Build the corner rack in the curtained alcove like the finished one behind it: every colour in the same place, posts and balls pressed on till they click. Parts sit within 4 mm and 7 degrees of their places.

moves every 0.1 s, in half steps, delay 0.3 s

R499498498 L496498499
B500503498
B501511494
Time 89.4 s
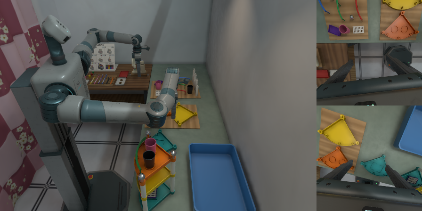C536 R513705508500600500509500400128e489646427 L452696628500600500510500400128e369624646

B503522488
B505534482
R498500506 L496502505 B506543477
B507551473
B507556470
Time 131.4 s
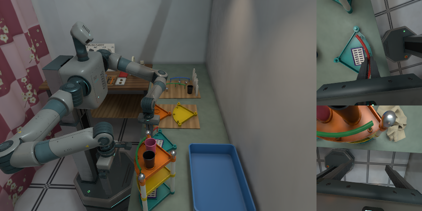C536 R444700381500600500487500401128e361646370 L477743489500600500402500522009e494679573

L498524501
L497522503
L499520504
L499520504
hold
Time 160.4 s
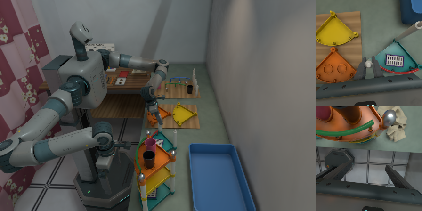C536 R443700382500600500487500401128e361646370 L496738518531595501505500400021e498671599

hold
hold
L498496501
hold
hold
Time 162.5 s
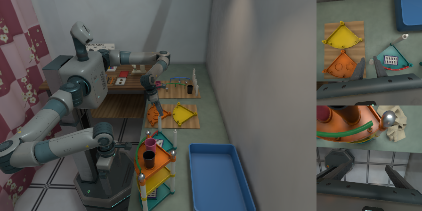C536 R444700381500600500487500401128e360645370 L498717522531595502504500400034e500654601

L563496639502502494500e457492648
L565500640502502494500
L565502640502500494500
L565504642500500494500
L564504644500500494500
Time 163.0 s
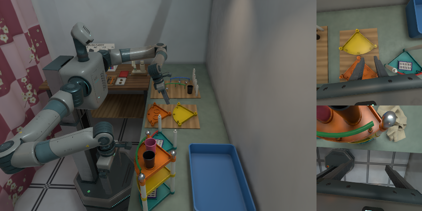C536 R444700382500600500487500401128e361647370 L510712548534594501503500400037e495650629

L564504644500500494500e424500617
L565504642502502494500
L565504642502502494500
L563504641502502494500
L563504641500500494500
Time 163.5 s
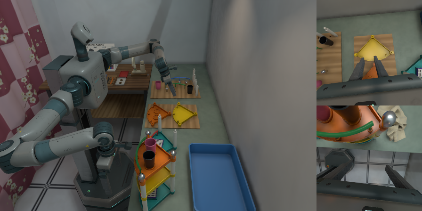C536 R444700382500600500487500401128e360646370 L523713575537593501503500400037e481650656

L565504642500500494500
L565504642e432502561
L565504642502500494500e436500554
L565502642500500494500e443496546
L565504642500500492500
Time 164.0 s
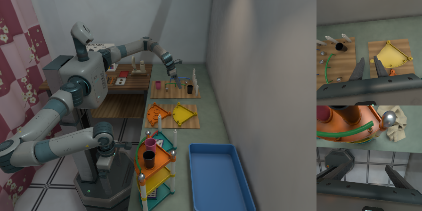C536 R444700382500600500487500401128e360646370 L536714603540591500502500400037e466651674

L565502642500502492500
L565502642500502492500
L563502639500502492500
L565502640
L563504639502500492500e492502506
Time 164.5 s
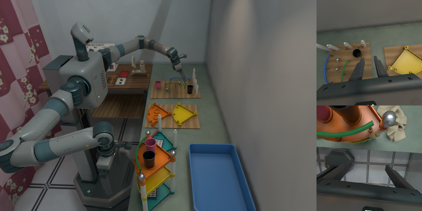C536 R444700382500600500487500401128e360646370 L549715630544590500501499400037e454651683

L565502640502500492500e498500501
L563502639502500492500
L563502639500500492500
L563502639
L565502640500500492500
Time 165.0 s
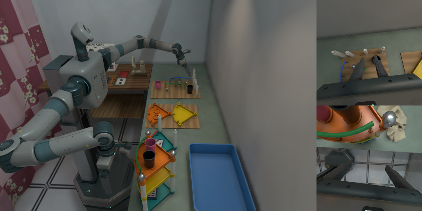C536 R444700382500600500487500401128e361646370 L562716658547588500500500400037e450652686

L565502640
L559504628502500494500
L550502608502500494500
L534502575
L519500541
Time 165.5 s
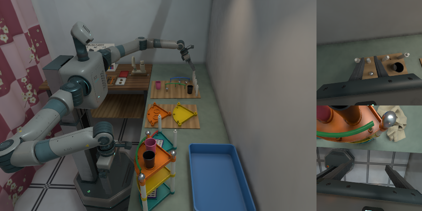C536 R444700382500600500487500401128e361646370 L575717686551586499499499400037e454654683

L508498517
hold
hold
hold
hold
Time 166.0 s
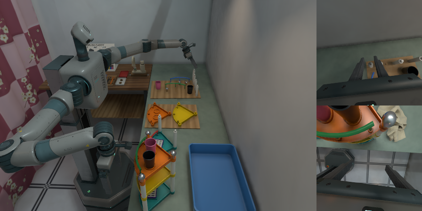C536 R444700382500600500487500401128e360646370 L581718698553585499499500400037e463656676

hold
L499498498
hold
L499496498
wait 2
L498518499e506500493
L498538499e505514491
L496558499e509524490
L496566499e510532488
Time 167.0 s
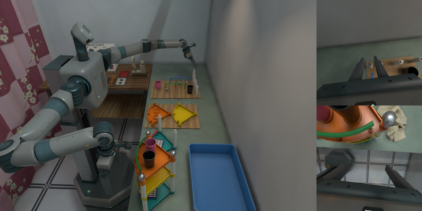C536 R444700382500600500487500401128e360646370 L581718698553585500499500400037e463656676

L496572501
L498570501
L498568499
L498560499
L498542499
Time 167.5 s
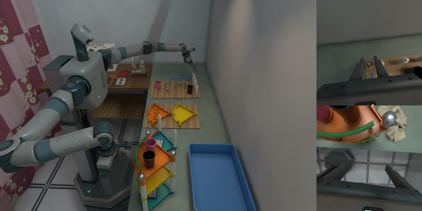C536 R444700382500600500487500401128e360646370 L581730698553585500499500400037e464660675

hold
hold
hold
hold
L496498499500500500463
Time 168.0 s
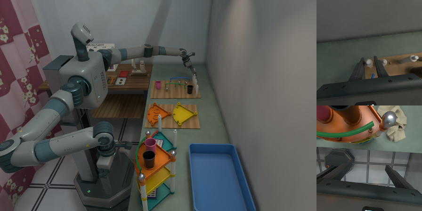C536 R444700382500600500487500401128e360646370 L581739698553585499499500400037e466666672

hold
hold
hold
hold
hold
L498468499
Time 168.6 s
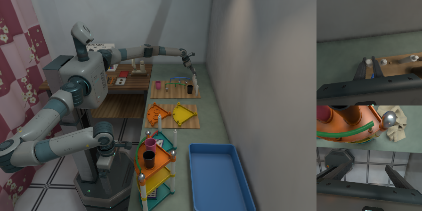C536 R444700382500600500487500401128e360646370 L581739698553585500499500400021e466666672

L498436499
L495394494
L490370485e477434529
L483358466
L475362445500502500500
L464380417500508500500
L454402395498516499500
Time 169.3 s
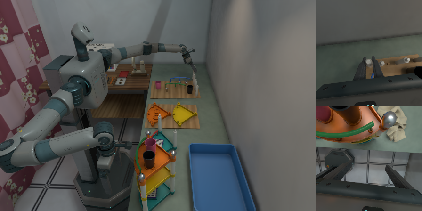C536 R444700382500600500487500401128e360646370 L581727697553585500499500400021e463660676

L447428376498522501500
Re504500501 L442450364498526501500e461480528
L440470355498528501500
L439486353499526502500
L438498350499524502500
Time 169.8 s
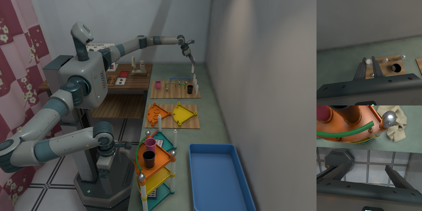C536 R444700382500600500487500401128e360646370 L575705681553585497494500400021e453650684

L438504350500524500500
L438506350498524499500
L437506352498524501500e504500499
L437506352498524501500e514498494
L438506350498522501500e521498485
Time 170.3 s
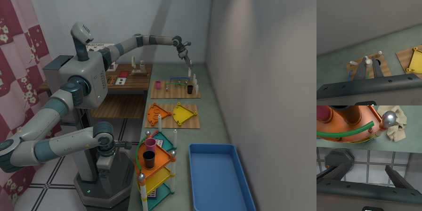C536 R444700382500600500487500401128e361645370 L563701653551585489477501403021e448648687

L437508352498522501500e526500481
L437506352500522500500e533500479
L437504352500522500500e539498474
L436504354500522500500
L438506355498522501500
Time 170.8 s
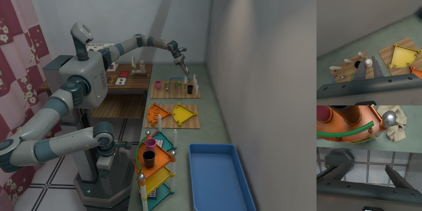C536 R444700382500600500487500401128e360645370 L552703624549585481463500407021e449648686

L438506355498524501500
L438506355498524501500
L436504354500522500500e569502443
L436504354500522500500e571498435
L436504354500522500500e576498426
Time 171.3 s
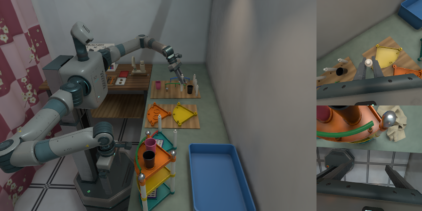C536 R444700382500600500487500401128e361645370 L540704594545585473450500414021e458649680

L436504354500522500500e577500421
L436506356498522499500e578502412
L436504356498522499500
L438504357498522499500
L436504356500522500500
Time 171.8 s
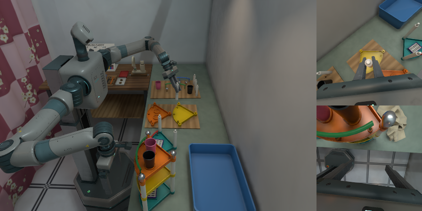C536 R444700382500600500487500401128e361646370 L528705565541585467437500422021e472649668

L438504357500522500500
L436504356500522500500e565506377
L436504356498522499500e557504369
L435506358498522499500e551506369
L435504358498522499500e544504363
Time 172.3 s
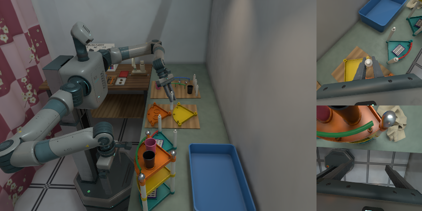C536 R444700381500600500487500401128e360646370 L516707537536585462426500432021e487650647

L435506358498522501500
L436504356498522499500
L438504357500522500500
L436506356500522500500
L435508358500524500500e508506359
